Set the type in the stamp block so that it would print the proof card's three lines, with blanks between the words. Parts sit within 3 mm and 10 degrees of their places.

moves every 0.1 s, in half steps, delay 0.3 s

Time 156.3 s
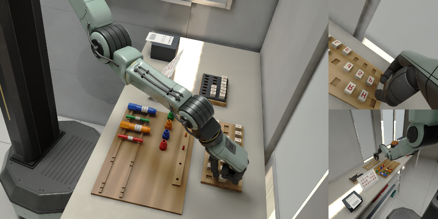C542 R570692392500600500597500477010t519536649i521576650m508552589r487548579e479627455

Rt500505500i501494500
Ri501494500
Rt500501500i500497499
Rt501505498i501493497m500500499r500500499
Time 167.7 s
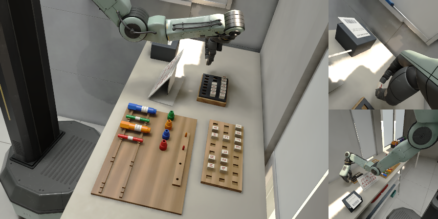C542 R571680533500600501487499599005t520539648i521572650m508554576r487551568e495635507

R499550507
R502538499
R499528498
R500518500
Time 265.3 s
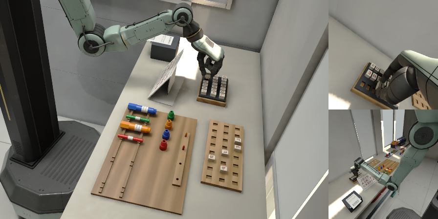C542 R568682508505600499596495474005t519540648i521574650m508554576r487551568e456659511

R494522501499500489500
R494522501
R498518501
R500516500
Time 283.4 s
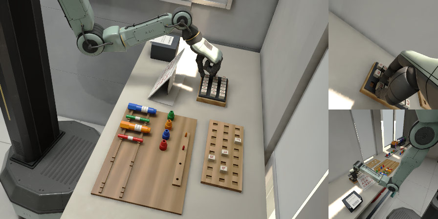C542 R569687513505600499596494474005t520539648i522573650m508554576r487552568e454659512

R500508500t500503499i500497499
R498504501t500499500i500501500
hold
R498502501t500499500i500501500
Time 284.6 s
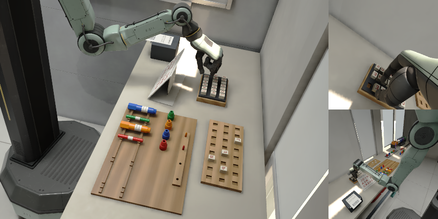C542 R568681510505600499597495474011t519536648i521578650m508553577r487552568e456659511

R497498376t500499500m500501504r500499506
R495500376499500503500t500501500i500499500m500501505r500498506
R493500377i500498500r500499503
R495500376t501506499i501494499m500500501r500500499
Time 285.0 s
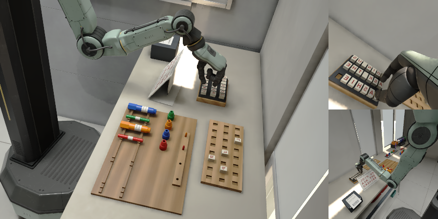C542 R567680488504600500597496475011t519535648i521578650m508552585r487550575e457658506

R495500376499500503500t500499500i499500500m500500501r500500501
R495500376t500503499i500497499m500500499r500500499
R495500376t500498501i500502501m500500501r500500501
R496500378500500500500t500499501
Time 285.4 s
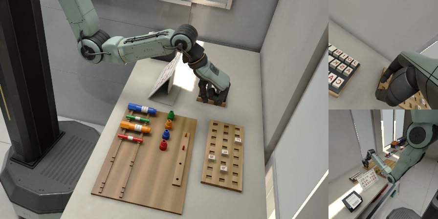C542 R566680460502600500597498475006t520538648i521575650m508553589r487549579e460656496

R496498378499500503500
R495500381
R495510392498500501500
R496524411
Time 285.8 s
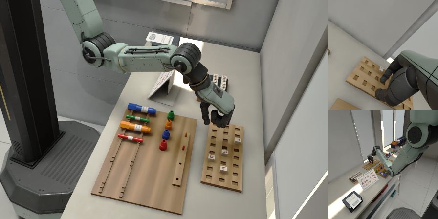C542 R565680433501600501597499476009t520537649i521576650m508552590r487549579e466651483

R497534451
R498540486
R501528502
hold
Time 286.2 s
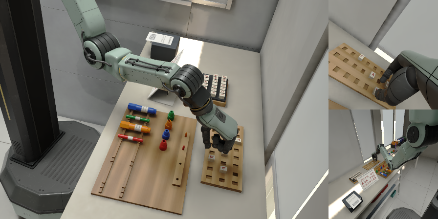C542 R564683411500600501597501476009t520536649i521577650m508552590r487549580e470643469

hold
hold
R498508501
R498516501500498500500
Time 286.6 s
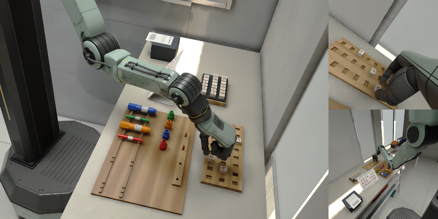C542 R564688410500600500597500476009t520536649i521577650m508552590r487549580e470643469

R498518501
R500516500t500502500i500497500
Rt500506500i500494500
R501504502i501494500
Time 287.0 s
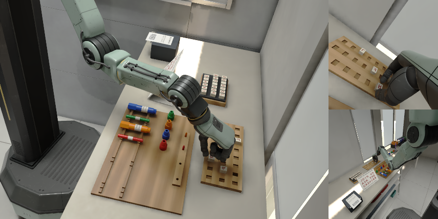C542 R564690410500600500597500477009t520536649i521577650m508552590r487549580e469643469

Rt500501499i500497499
R500500500t500506498i501493497m500500499r500500499
Rt501511497i502488496m500499496r500500496
Rt501514496i502486496
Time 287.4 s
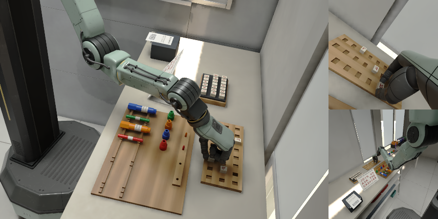C542 R564692410500600500597500477006t519539649i521574651m508552590r487549580e469643469

Ri502487496m500500496r500500496
R500496500t502513496m500500496r500500497
R500482500m500500496r500500497
R500466500m500500496r500501497
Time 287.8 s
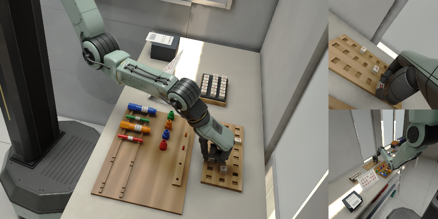C542 R564692410500600500597500477004t519539649i521573650m508552586r487549576e469643469

R500456504500498500500
R501452515500494500500m500500496r500501497
R502462550500476500500
R503478587501458502500m500500497r500501497
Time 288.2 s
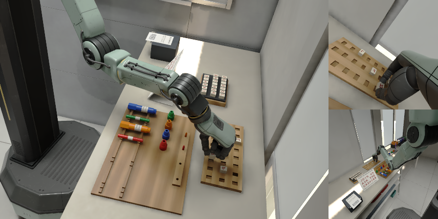C542 R564685411500600500597500477004t519539648i521573650m509552581r487550572e470643469

R506490610503448501500m500501498
R506496621502444499500
R505502624502440499500m500502498r500501499
R506502625503440501500
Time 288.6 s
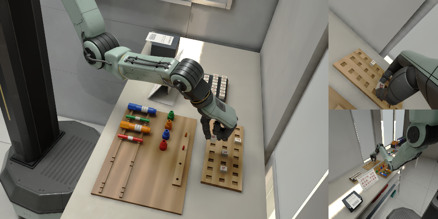C542 R564680424500600500600500499004t519539648i521573650m509552578r487551569e470644471

R506500625503440501500
R506502625503440501500
R506502625503440501500
R506500625503440501500
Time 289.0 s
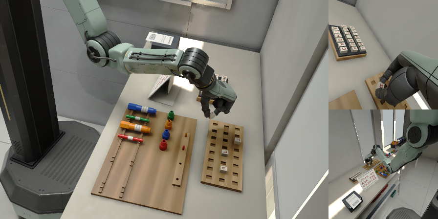C542 R566679451500600500591500542005t519539648i521573650m509554575r487552568e471647478

R506500625503440501500
R506500625503440501500
R506500625503440501500
R506500625503440501500
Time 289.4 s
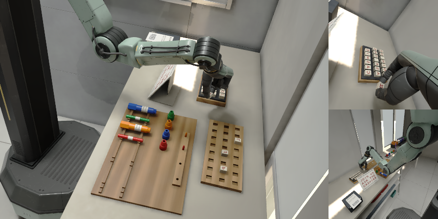C542 R567680478500600500563500577005t519539648i521573650m509555575r487552567e475646485

R506500625502440499500
R506500625502442499500
R505500624503442501500
R505500624503442501500
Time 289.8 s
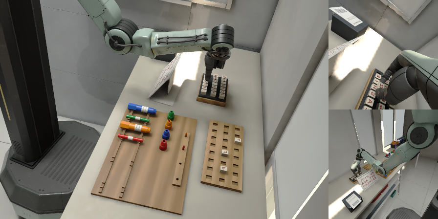C542 R568680506500600500522500597005t519539648i521573650m509555575r487552567e484642493

R505504619502444499500
R506512608502450499500
R505530571502466499500
R501548535502482499500
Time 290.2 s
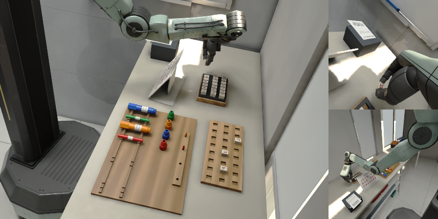C542 R569680533499600501478499598005t519539648i521573650m509555575r487552567e495635505

R500552509
R500542500
R499528498
R500518500
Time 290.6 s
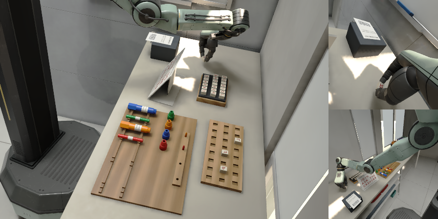C542 R570688547499600501456498590005t519539648i521573650m509555575r487552567e503626515

R500508500
hold
hold
hold
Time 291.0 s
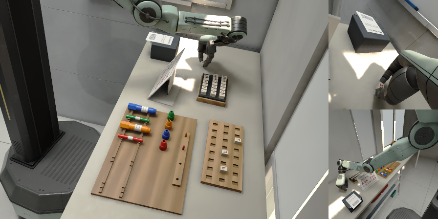C542 R570694547499600502457498590005t520539648i521573650m509555575r487552567e503625515

hold
Rt501510497i501490497
Rt500503499i500497499
Rt500499500i500501500
hold
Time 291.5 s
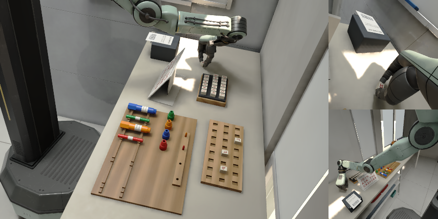C542 R570694547500600502457498590006t519539648i521573650m509555575r487552567e503625515

Rt500499500
Rt500499500i500501500
Rt500497500i499503500
Rt500494500i499506500m500498503r500499503
Rt500495500m500500505r500499506
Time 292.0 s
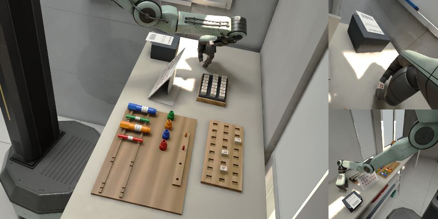C542 R570694547499600502457498590009t519537649i521575650m509555575r487552567e503625515

Rt501498500i500503500m500499506r500499506
Rm500497506r500499507
Ri500499500m499498506r500499506
R500498500m499499505r500498505
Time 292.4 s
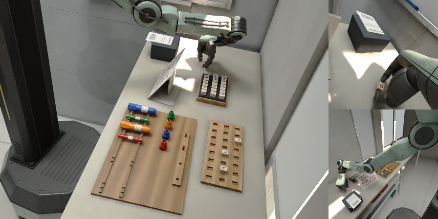C542 R570694547499600502457498590016t519532649i520580650m509554579r487551572e503625515

hold
R500498500m500500503
R500490500m500501502
R500480500m500501502
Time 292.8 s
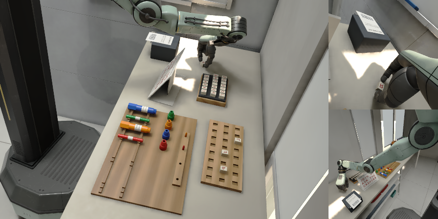C542 R570693547499600502457498590014t520532649i520580650m508551586r487548579e503625515

R500472500m500501502
R500470500500502500500
R500476500500512500500
R500484500501524502500
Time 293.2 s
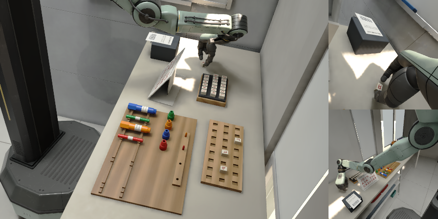C542 R570690547500600502457498590014t520532649i520580650m508552589r487548579e503626515

R499492498499542503500
R499496498498558501500
R498500501500568500500
R498500501500576500500
